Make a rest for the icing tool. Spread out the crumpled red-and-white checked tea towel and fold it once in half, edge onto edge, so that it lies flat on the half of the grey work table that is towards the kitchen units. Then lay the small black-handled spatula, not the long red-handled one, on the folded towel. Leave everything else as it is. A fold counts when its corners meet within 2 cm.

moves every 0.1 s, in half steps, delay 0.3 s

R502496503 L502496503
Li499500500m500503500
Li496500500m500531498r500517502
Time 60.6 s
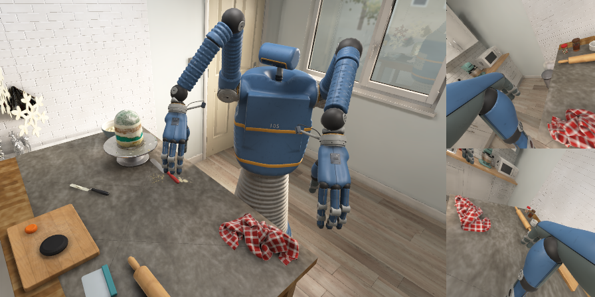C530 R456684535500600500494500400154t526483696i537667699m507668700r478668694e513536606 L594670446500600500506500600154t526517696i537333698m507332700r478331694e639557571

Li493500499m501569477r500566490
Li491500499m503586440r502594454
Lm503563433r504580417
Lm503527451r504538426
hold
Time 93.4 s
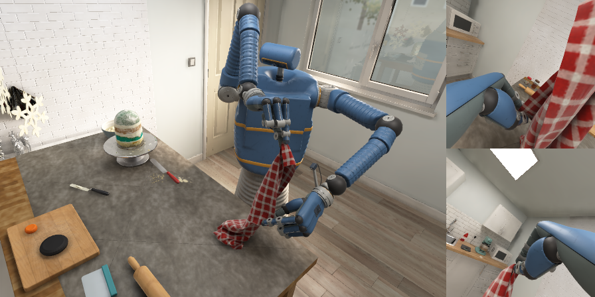C530 R557616468521564426518423438000t526559699i531582700m511572601r482569590e530531621 L553699450414550512513500599000t532439699i539416701m511429602r481432590e694632542

R450482511505500494500 L497454512494496492500
R424474516505502491500 L495432516489494489500
R396466519507502487500 L494410522485494484500
R379462523511502484500 L494396525483494481500
R390466521511502484500 L496402521485494481500
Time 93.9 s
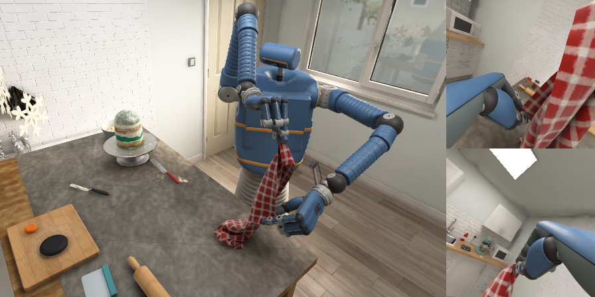C530 R555616469522565427517424438000t526559699i531582700m511572601r482569590e526530622 L553697450414551510513502599000t532439699i539416701m511428602r481431590e693628543

R409472517509502488500 L498422517488496484500
R437478513505502491500 L499442511490498487500
R453482508505502494500 L502454509493500490500
R459484506504502495500e436512502 L502456509494498492500
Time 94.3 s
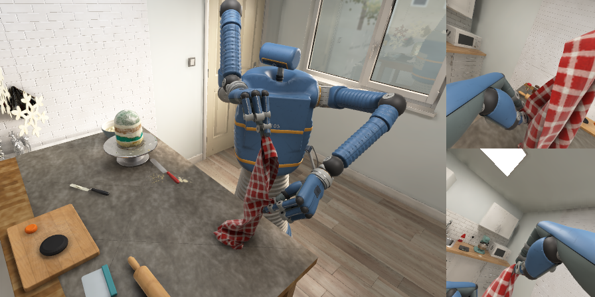C530 R538611472526567430511426434000t526559699i531582700m511572601r482569590e506528628 L553683453418558501508509599000t532439699i539416701m511428602r481431590e689603546

R457482510504502495500e395524505 L503456510494498492500
R453480511502504493500e351542506 L500454513494498492500
R450478513502502493500e324558507 L498452514493498490500
R447480513504502492500e325570506 L497452512493498490500
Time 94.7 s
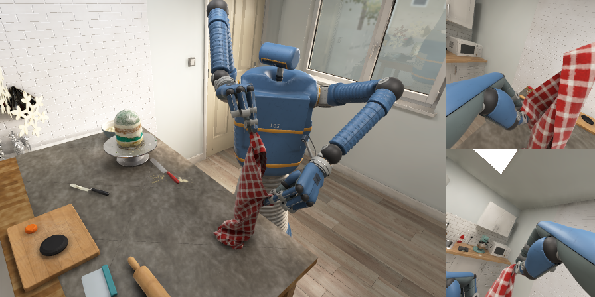C530 R529608473529568433507428431000t526559699i531582700m511572601r482569590e493529631 L553675454422562497507514599000t532439699i539416701m511428602r481431590e684590550

R449480512504500492500e340576505 L497454512493498490500
R451482512504500492500e356580502 L500452510491498492500
R451482512504500492500e368582503 L501448512491496492500
R450482513505500491500e378584503 L501442514490496490500
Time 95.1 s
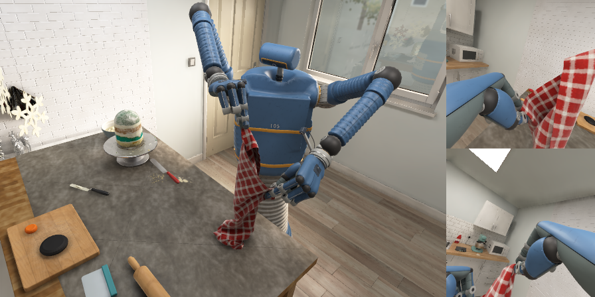C530 R522606474530568433504429430000t526559699i531582700m511572601r482569590e469535635 L553669455424565494506517598000t532439699i539416701m511428602r481431590e679579554

R445482514504500489500e386588502 L499438516489496489500
R441484515506500488500e394590503 L495434516489496489500
R440488514506500488500e406588502 L493432518487494487500
R443494514507502487500e416586499 L489430519486494485500
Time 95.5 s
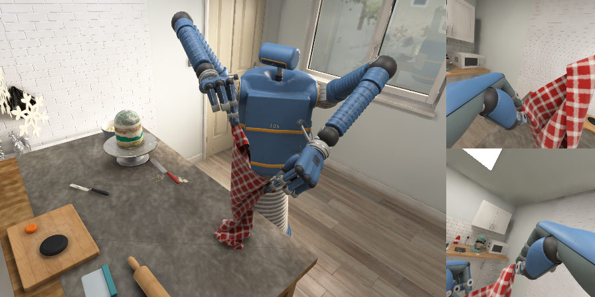C530 R512604476532569435500431427000t526559699i531582700m511572601r482569590e448547639 L552661457428569489505522597000t532439699i539416701m511428602r481431590e674569560

R444498513507502487500e426580499 L489424519485494484500
R445502514509502485500e434578500 L489418519484494482500
R444508515511502484500e439578499 L485410524483492481500
R441512515511504481500e443580501 L481402525480490477500
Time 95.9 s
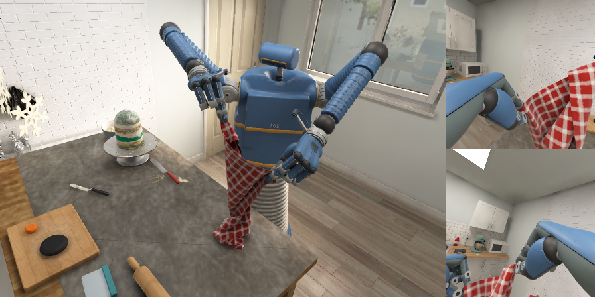C530 R502602478537569438495435425000t526559699i531582700m511572601r482569590e432560642 L551651459433572482504528596000t532438699i539416701m511428602r481431590e664557569

R437516516513504480500e444582503 L476392528477490477500
R429520519516504478500e444590503 L470380530475488474500
R427524520516504475500e444598503 L470372533471488472500
R431526522518504474500e447604500 L464364535468486469500
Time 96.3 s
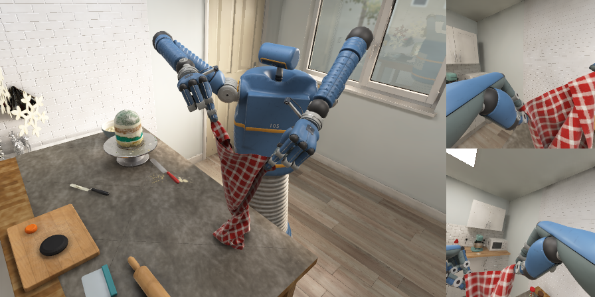C530 R493603479542569441488440421000t526559699i531582700m511572601r482569590e422572645 L549638461441576472503536593000t532438699i539415701m511428602r481431590e649544584

R441530522518504474500e454600500 L463370534470486470500
R463522521514504479500e468578497 L468394527476488475500e363518610
R482516516509502485500e479552496 L476424518481492482500e415518563
R497512512508502491500e488534494 L484448512486494488500e460512526
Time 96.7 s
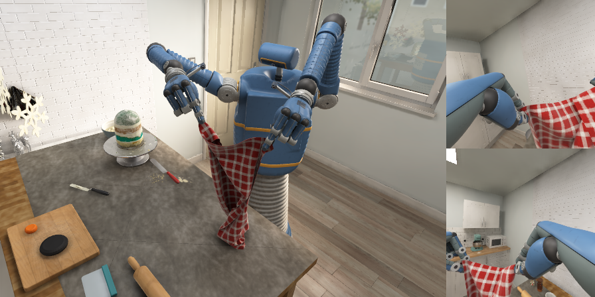C530 R482607482549568446480448417000t526559699i531582700m511572601r482569590e412587647 L545622465453578460504547588000t532438699i539415701m511428602r481431590e626536608

R503510510507502492500e491528495 L487458510487496490500e482506509
R501510512507502492500e490530497 L487458513488496491500e494504502
R497508515505502491500e489534499 L482454516490496490500e504500495
R495512519507502490500e489536499 L475444519487496487500e513496490
